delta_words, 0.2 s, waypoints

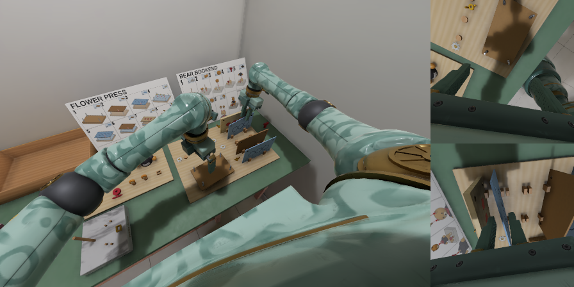R 152 496 561, -12 99 -9, 58 0 -82, 23. L -54 424 265, -1 100 0, 68 1 -73, 110. Base. Camera 1442, 0 79 61, 100 0 0

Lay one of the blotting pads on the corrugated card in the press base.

R down 8 tipaway 0 L right 0 B500500500
